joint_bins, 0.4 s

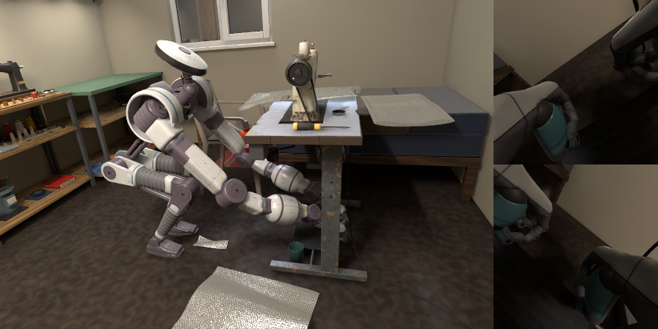R joints 87 3 -64 41 1 -30 54, 949 62 55, 14 1 -99, 97 21 14, 0, tips 20 51 130, 29 65 135, 9 54 85. L joints 74 18 -33 54 9 -30 29, 948 241 55, 14 1 -99, -99 -1 -14, 0, tips 21 -48 130, 29 -65 134, 9 -55 78. Torso joints 15. Base. Camera 953 -1390 1132, -28 88 -39, 96 27 -8

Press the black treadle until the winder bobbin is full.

128 128 128 128 128 128 128 0 128 128 128 128 128 128 128 128 128 128 128 128 129 128 128 128 0 130 118 123 129 138 122 128 128 129 128 128 128 128
